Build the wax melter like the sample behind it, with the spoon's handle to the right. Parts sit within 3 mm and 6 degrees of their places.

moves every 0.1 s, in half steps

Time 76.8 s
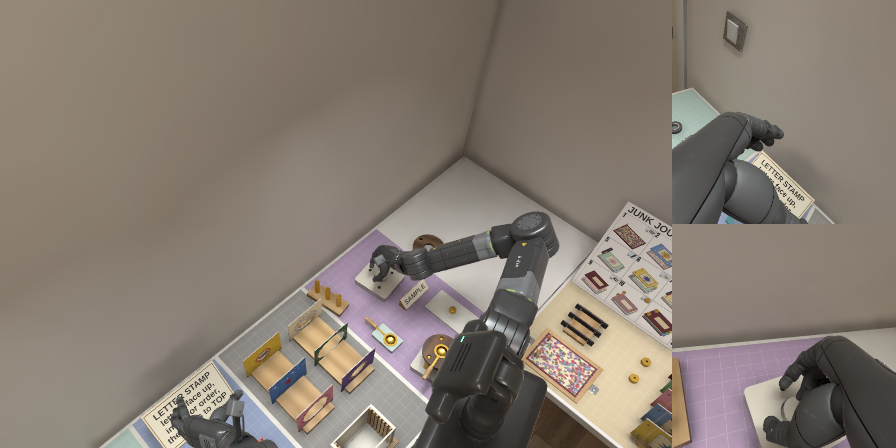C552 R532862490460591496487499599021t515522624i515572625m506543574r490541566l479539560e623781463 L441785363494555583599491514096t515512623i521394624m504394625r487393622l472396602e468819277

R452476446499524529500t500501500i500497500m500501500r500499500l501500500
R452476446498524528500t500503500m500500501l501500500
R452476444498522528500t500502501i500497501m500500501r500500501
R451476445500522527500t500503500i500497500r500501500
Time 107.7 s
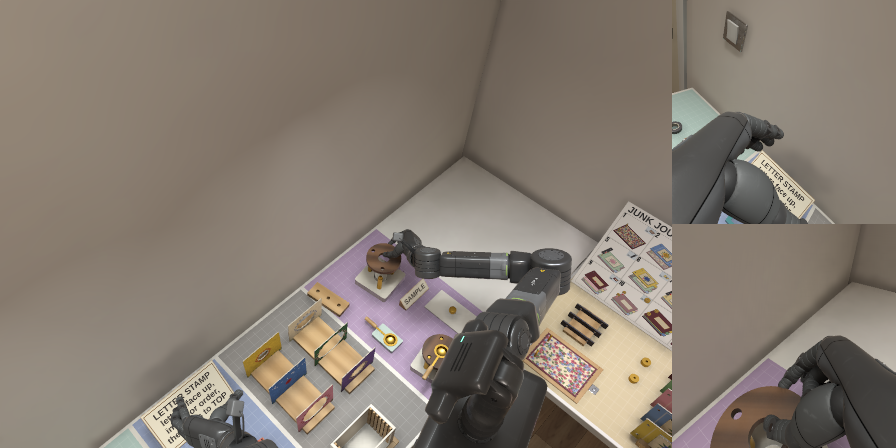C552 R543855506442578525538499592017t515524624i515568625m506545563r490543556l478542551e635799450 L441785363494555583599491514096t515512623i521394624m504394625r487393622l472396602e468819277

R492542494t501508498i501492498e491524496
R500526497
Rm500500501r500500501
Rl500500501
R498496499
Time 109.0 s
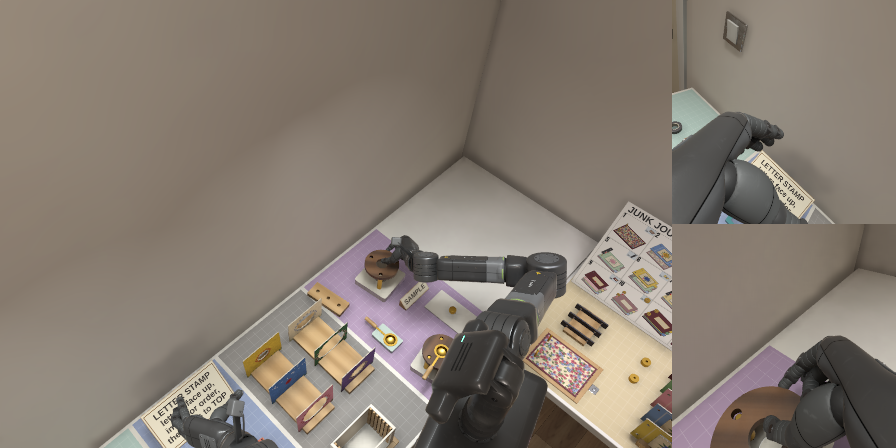C552 R543861506442578522538503593018t515524624i515568625m506545563r490543557l478542552e634802450 L441785363494555583599491514096t515512623i521394624m504394625r487393622l472396602e469819277

R498506499
R500506497
R500506497
hold
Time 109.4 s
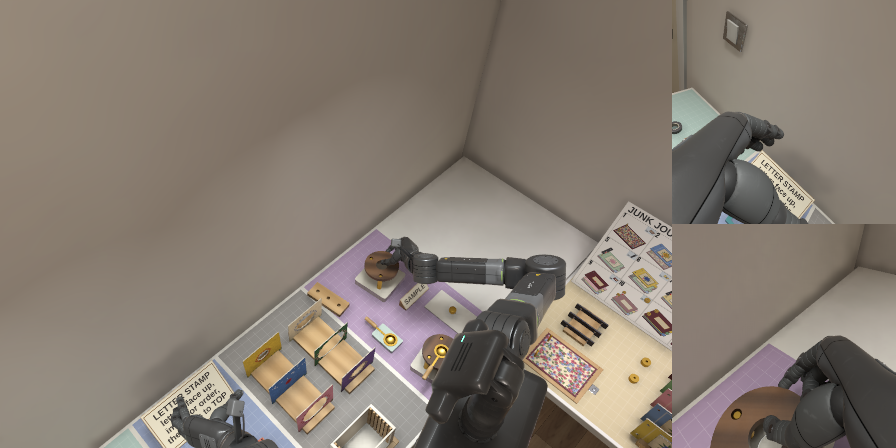C552 R543863506442578522538502593018t515524624i515568625m506545563r490543557l478542552e633804449 L441785363494555583599491514096t515512623i521394624m504394625r487393622l472396602e469819277

hold
hold
Rt501505499i501496499
Rt501500500i500499500
Rt500499500i500501500
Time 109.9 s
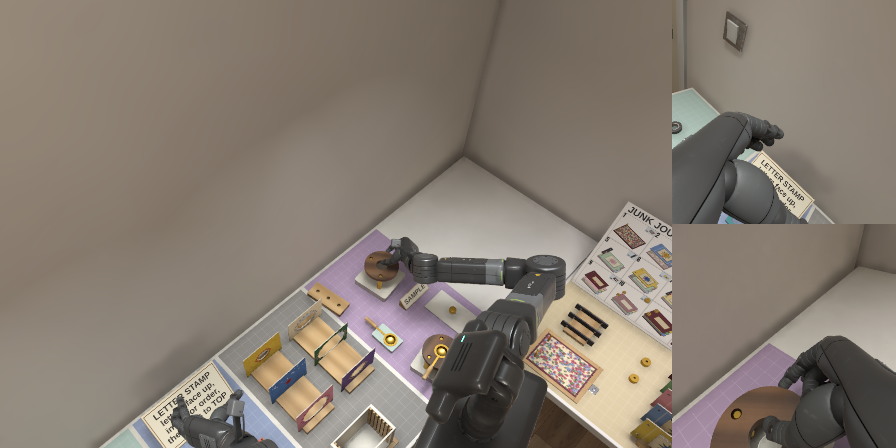C552 R543863506442578522538502593019t515523624i515569625m506545563r490543557l478542552e633804449 L441785363494555583599491514096t515512623i521394624m504394625r487393622l472396602e469819277

Rt500498500i500502500
Rt500498500i500502500
Rt500497500i500503500
Rt500495500i500506500m500499504r500499502l501498502
Rt500496500m500499507r500498506l500499503
Ri500504500m500498508r500499504l501498505
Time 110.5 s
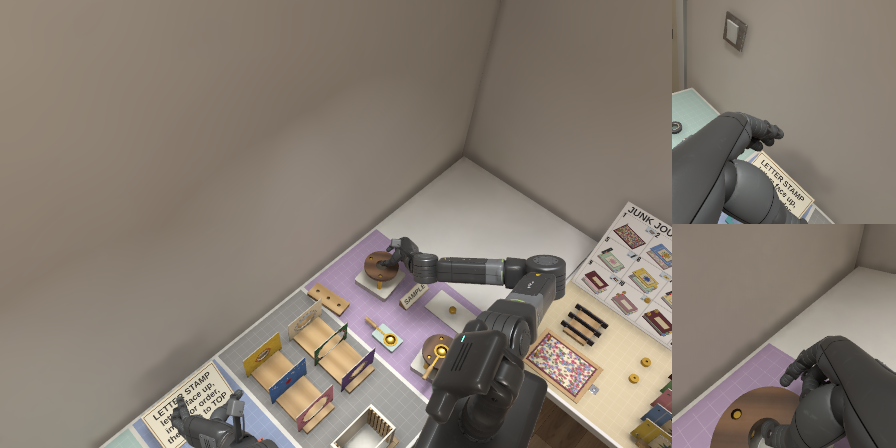C552 R543863506442578522538503593027t515518624i515575625m506544567r490542559l478541553e633804449 L441785363494555583599491514096t515512623i521394624m504394625r487393622l472396602e469819277

Rm500500506r500497504
R500484497501498498500m500500504r500498503l500500503
R500456497502496497500r500498503l500500502e507462515
R497446493504492491500t500505500i500495500m500500502r500500503l500499503e505450521
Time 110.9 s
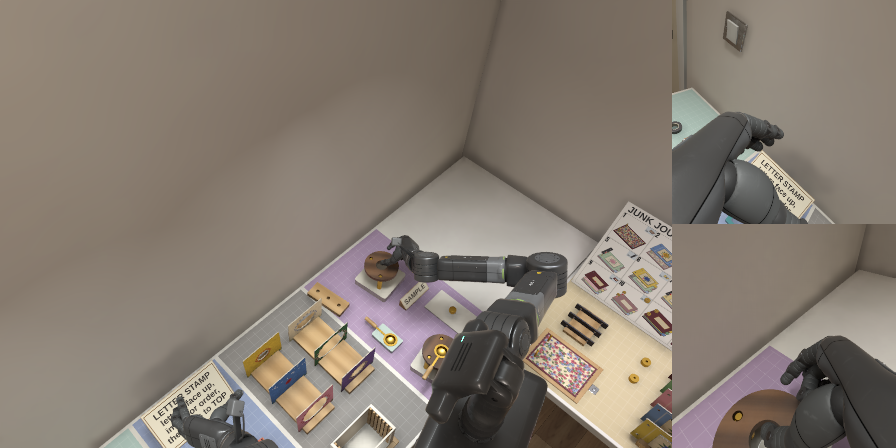C552 R543859506442579521536501593028t515517624i515577625m506544573r490539564l478540558e634800450 L441785363494555583599491514096t515512623i521394624m504394625r487393622l472396602e469819277

R495458487507484483500m500500501r500501502e499450522
R493476483508478479500t500505500i500495500e496456519
R494486481510476475500t500504500i500495500e494460518
R494490481510474475500t500504500i500495500e493462517
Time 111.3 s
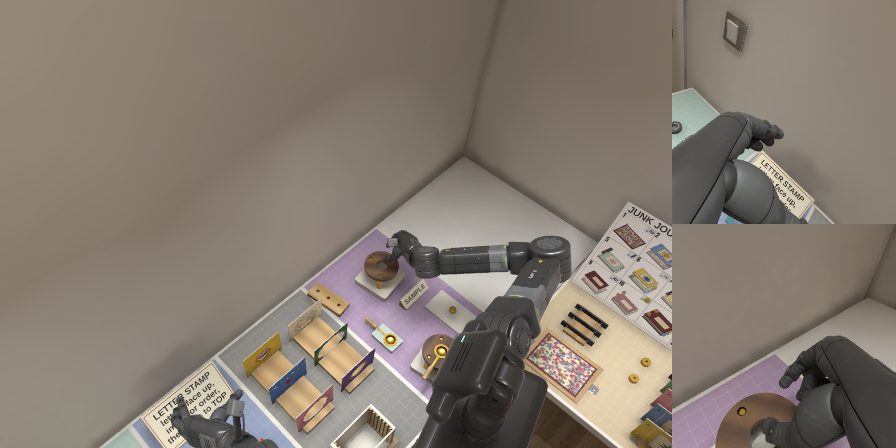C552 R543853503451585519522491597020t515522624i515571625m506543574r490540566l478539560e634791454 L441785363494555583599491514096t515512623i521394624m504394625r487393622l472396602e469819277

R494494481510474475500t500504500
R492494480511474474500t500501500i500498500
R492494480510474473500t500505499i500494499m500500499r500500499l501500499
R492494480510474473500t500501500i500499500m499500500r499500500l501500500
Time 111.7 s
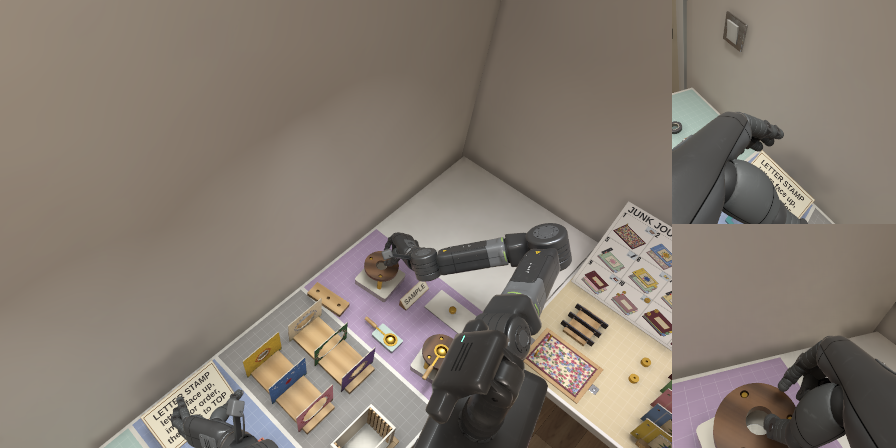C552 R542853499465592517501482598015t515525624i515567625m506543574r490540566l478539560e631783458 L441785363494555583599491514096t515512623i521394624m504394625r487393622l472396602e469819277

R492496480510474475500t500504499i500496499m500500499
R493496478510472475500t500500501i500502500m500500501r500500501
R493496478510472473500
R493496478510474473500
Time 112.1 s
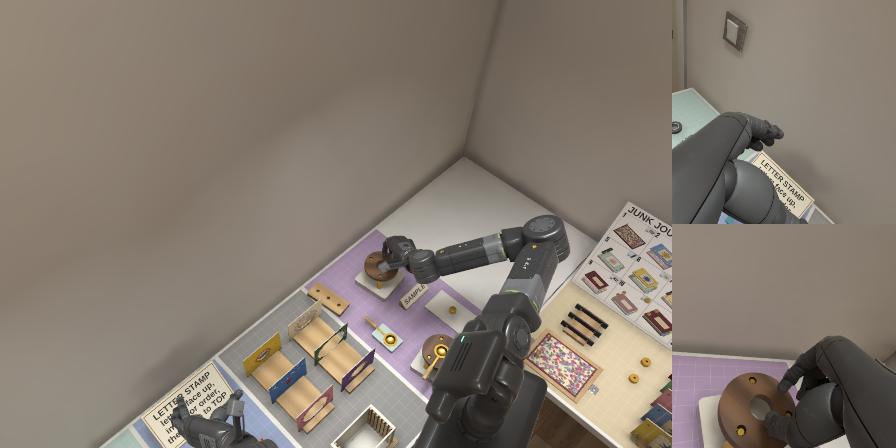C552 R541853495479596519477477595012t515527625i516566625m506543574r490540566l479539560e629779460 L441785363494555583599491514096t515512623i521394624m504394625r487393622l472396602e469819277

R492494480511474474500t500499500
R493496478510474475500
R493496478510474475500
R493496478510474475500
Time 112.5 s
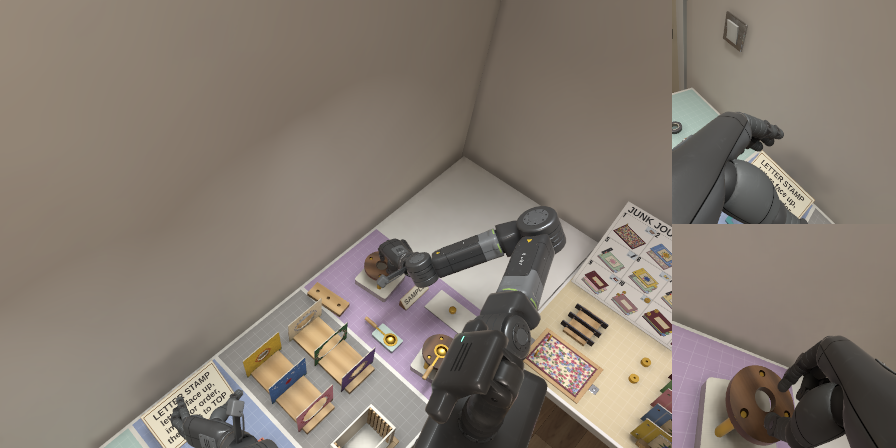C552 R541852491493597524455476586013t515527625i516566625m506543575r490540566l479539560e625774463 L441785363494555583599491514096t515512623i521394624m504394625r487393622l472396602e469819277

R493498475510472475500
R493498475510472475500
R495498477510472475500
R493498475510472475500
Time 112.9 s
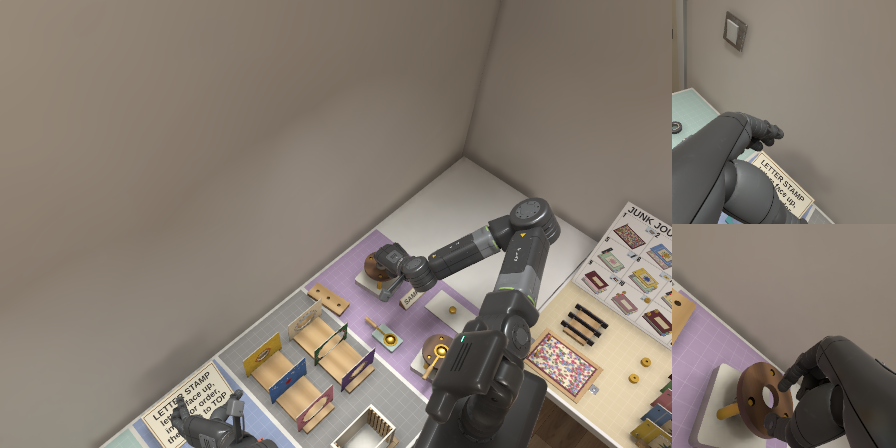C552 R540852486505595531435480573013t515526625i516567625m506543575r490540566l479539560e620770465 L441785363494555583599491514096t515512623i521394624m504394625r487393622l472396602e469819277

R493500475511472478500e476480510
R494502474511470478500
R497502473511470478500
R496500475509468480500
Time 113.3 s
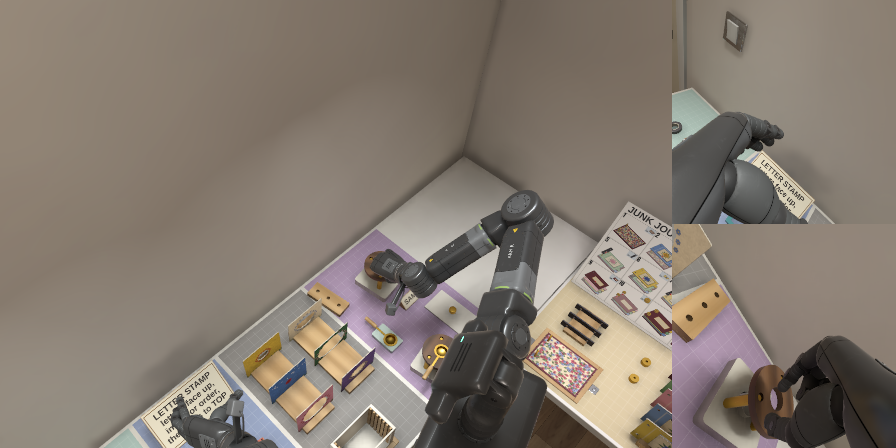C552 R539852482513590541418487555013t515526625i516567625m506543575r490540566l479539560e615765467 L441785363494555583599491514096t515512623i521394624m504394625r487393622l472396602e468819277

R495502472509468480500
R495504472509468480500
R495506472508468481500
R495504472507468483500
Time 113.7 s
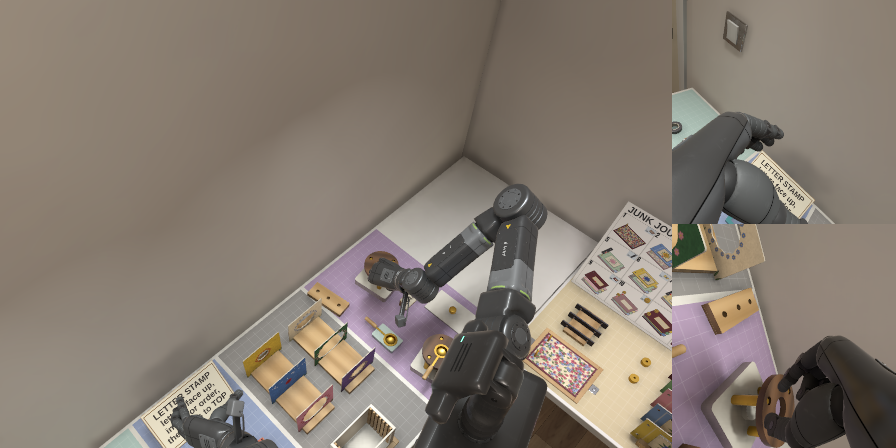C552 R539853477515585550406497534013t515526625i516567625m506543575r490540566l479539560e610761468 L441785363494555583599491514096t515512623i521394624m504394625r487393622l472396602e468819277

R496504470507466483500
R498506469508466486500
R496508468506464487500
R498510469504464488500
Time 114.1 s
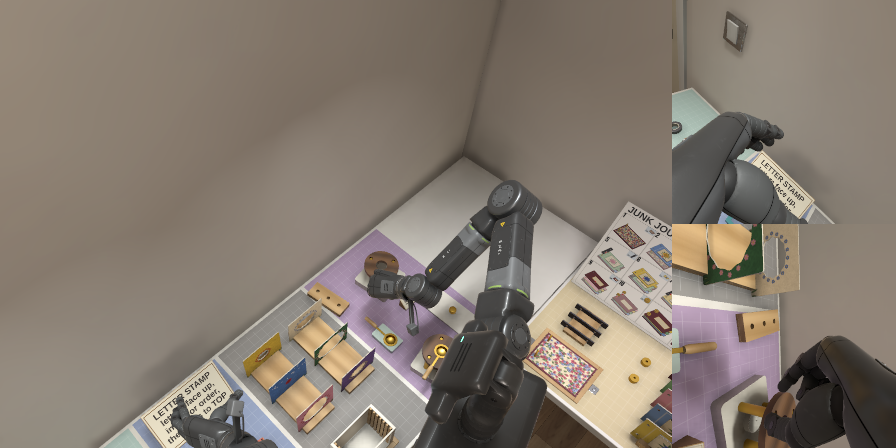C552 R538855471510581558401506509013t515526625i516567625m506543575r490540566l479539560e607759469 L441785363494555583599491514096t515512623i521394624m504394625r487393622l472396602e468819277

R498508472503464490500
R499510470503464492500e494488501
R499512467503462492500
R499512467500462493500
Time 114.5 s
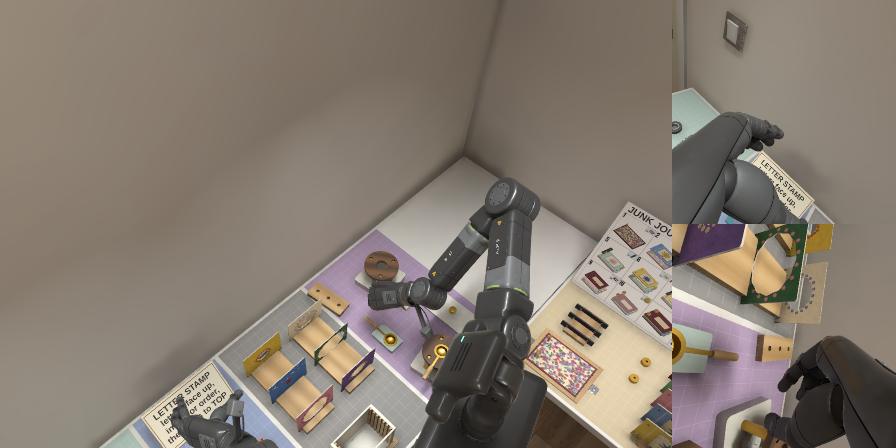C552 R537857464499579561402513482013t515526625i516567625m506543575r490540566l479539560e605756469 L441785363494555583599491514096t515512623i521394624m504394625r487393622l472396602e469819277

R498512469500462493500
R496512470500462493500
R499512470500462493500
R499512470502462494500e487496501
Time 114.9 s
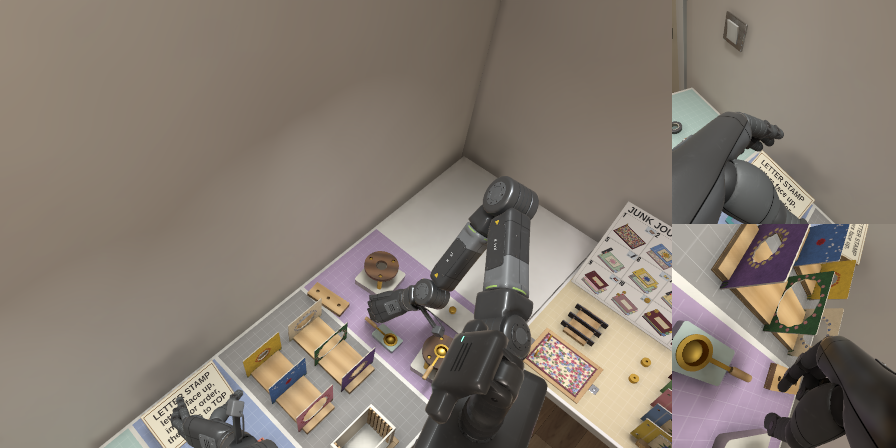C552 R536860458486579560412518456013t515526625i516567625m506543575r490540566l479539560e604755469 L441785363494555583599491514096t515512623i521394624m504394625r487393622l472396602e469819277

R496512470502462494500e483494503
R497516473500464493500e483500503
R496524478499468494500e485512504
R494534488501476496500
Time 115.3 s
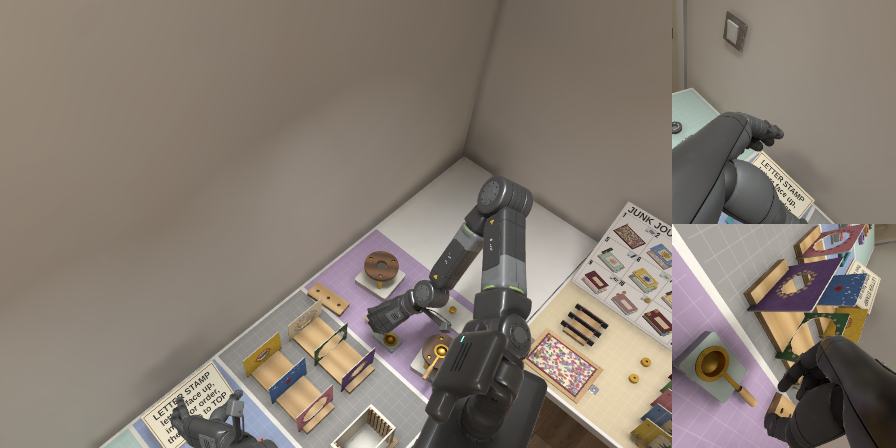C552 R535864452474579555428522434013t515526625i516567625m506543575r490540566l479539560e600756470 L441785362494555583599491514096t515512623i521394624m504394625r487393622l472396602e469819277

R492540501500488497500
R494534508498496499500
hold
hold
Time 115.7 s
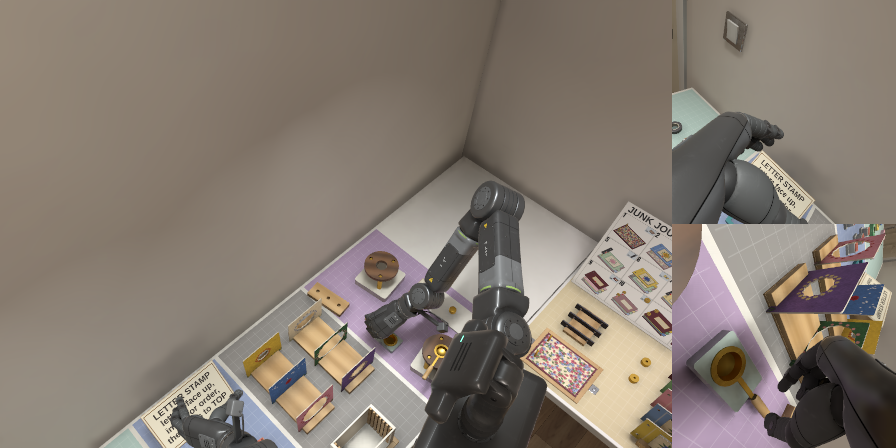C552 R534871453472580553432523430013t515526625i516567625m506543575r490540566l479539560e598761471 L440785363494555583599491514096t515512623i521394624m504394625r487393622l472396602e469819277

hold
hold
hold
hold
R499496502500504503500
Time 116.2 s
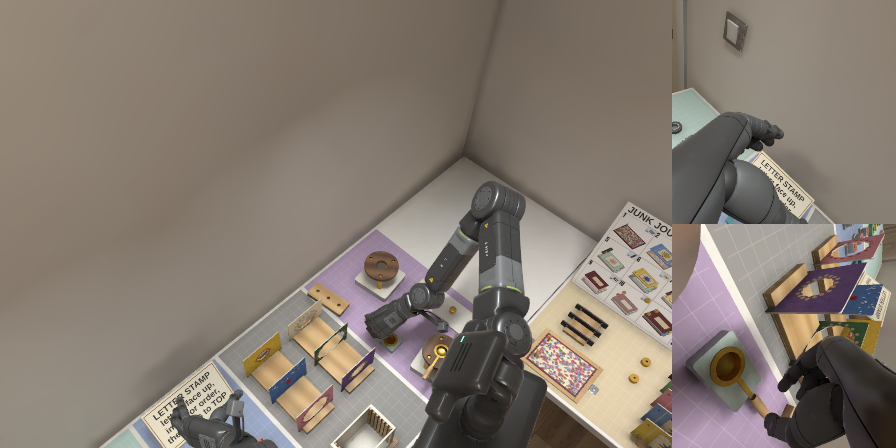C552 R534871453472580553432523430013t515526625i516567625m506543575r490540566l479539560e598761471 L441785363494555583599491514096t515512623i521394624m504394625r487393622l472396602e469819277

R497492510498512506500
R498484520496526509500e525504496
R495476531492538514500e536504494
R496470537488552521500e554514489
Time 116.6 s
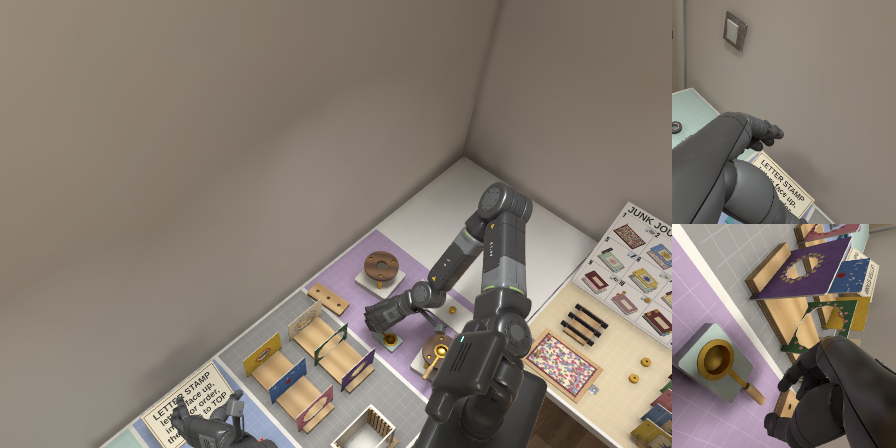C552 R533868457476580555420516443013t515526625i516567625m506543575r490540566l479539560e604762470 L441785363494555583599491514096t515512623i521394624m504394625r487393622l472396602e468819277

R498466545484562526500e568524484
R501462547480572532500e572534478
R502460548475578539500e577546474
R505462545471584544500e578558467
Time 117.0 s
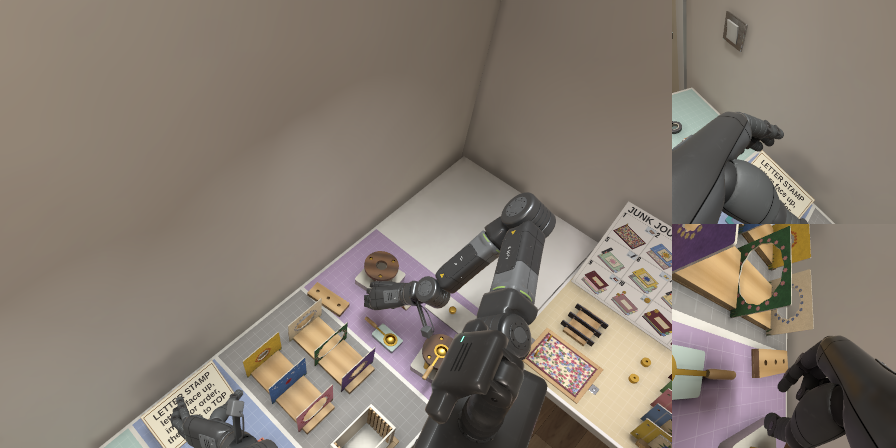C552 R534861467485584552401489490013t515526625i516567625m506543575r490540566l479539560e619769466 L441785363494555583599491514096t515512623i521394624m504394625r487393622l472396602e469819277

R507464539465586549500e573572459
R505468531462586554500e566582456
R502472518458584556500e551592453
R499480509455580556500e536600449
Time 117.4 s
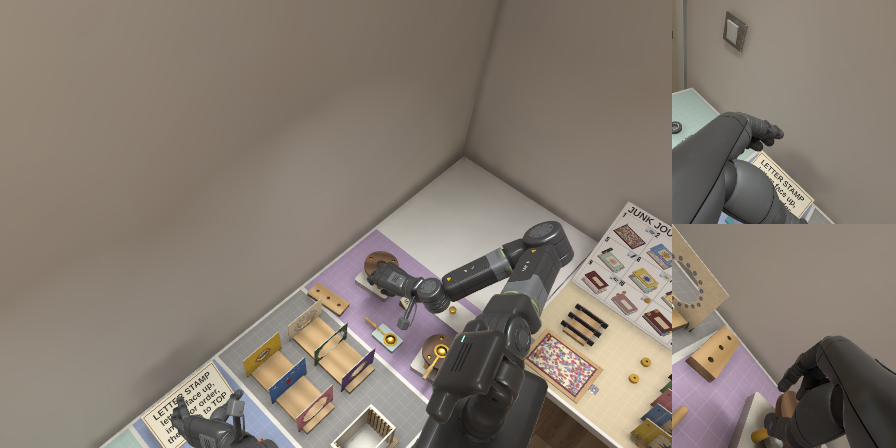C552 R534855474480591536426462555013t515526625i516567625m506543575r490540566l479539560e632786457 L441785363494555583599491514096t515512623i521394624m504394625r487393622l472396602e469819277

R494484501455576556500e522602449
R489488492455570554500e506602450
R483492483455562549500e492598453
R479494478458556546500e482590456
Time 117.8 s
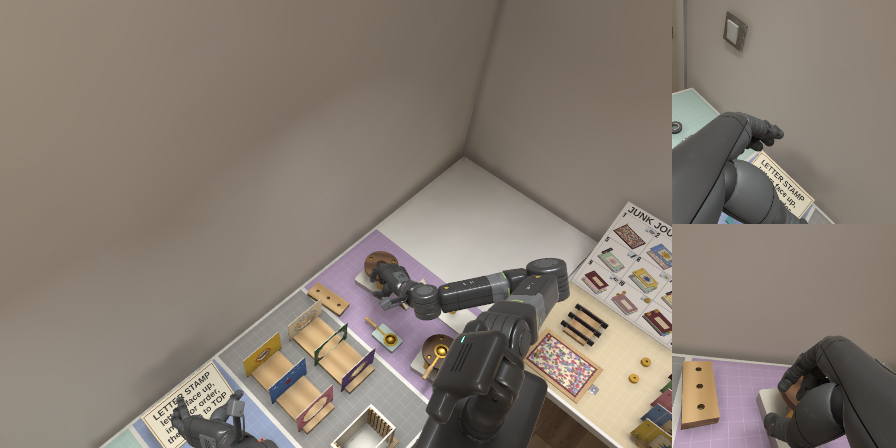C552 R532852472459589520481470593013t515526625i516567625m506543575r490540566l479539560e634807446 L441785362494555583599491514096t515512623i521394624m504394625r487393622l472396602e468819277

R476494475464546541500e476576461
R477494477468538534500e474562467
R481496479474530526500e474550474
R483496483480520518500e479536481
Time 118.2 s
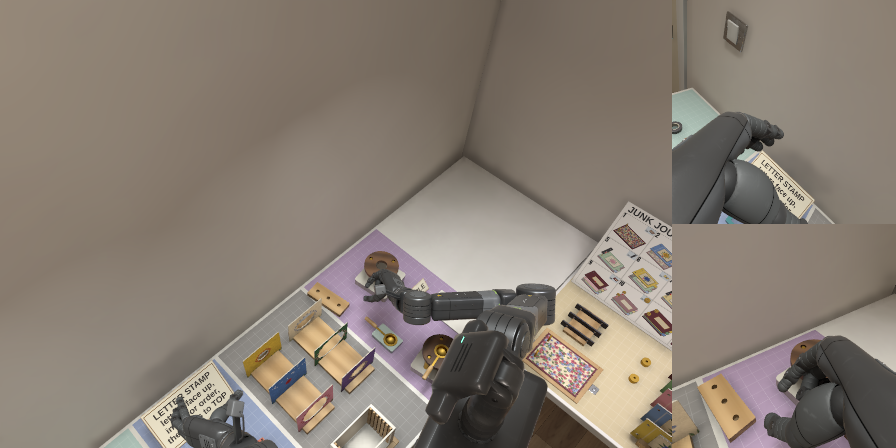C552 R526851467442580515515493599013t515526625i516567625m506543575r490540566l479539560e629821439 L441785362494555583599491514096t515512623i521394624m504394625r487393622l472396602e468819277

R488496489486512512500e486522488
R495496494e493508495
R500500497499502502500
hold
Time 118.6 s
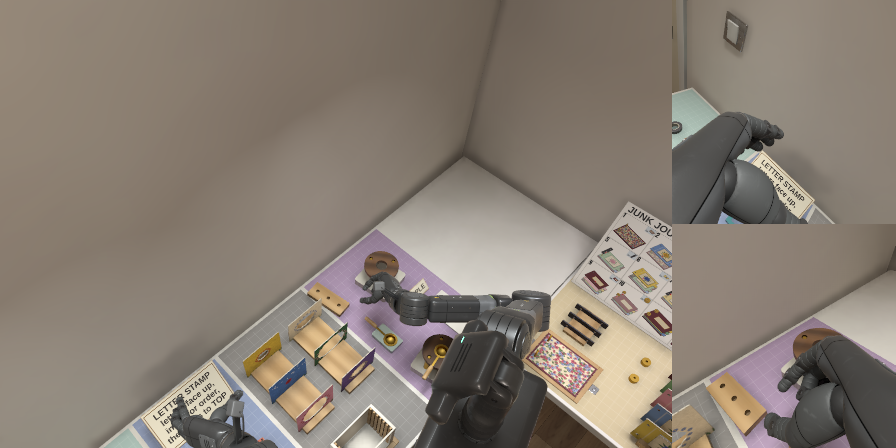C552 R525851465438577513521500598013t515526625i516567625m506543575r490540566l479539560e627824437 L441785362494555583599491514096t515512623i521394624m504394625r487393622l472396602e468819277

hold
R500498500500498500500
R500500500502488504500
R502504501504476505500
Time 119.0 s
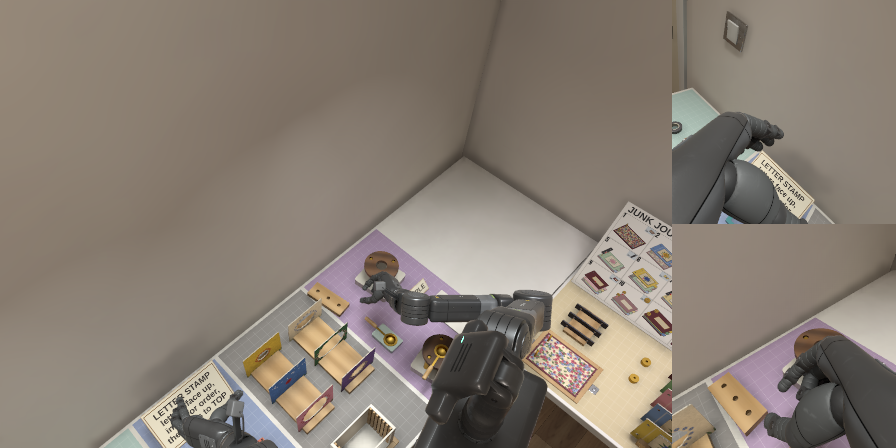C552 R525851465437577511518500598013t515526625i516567625m506543575r490540566l479539560e629823437 L441785362494555583599491514096t515512623i521394624m504394625r487393622l472396602e468819277

R504508501504468508500
R503508500503464510500
R503508500503462510500e540438513
R502506501505462511500e534440514
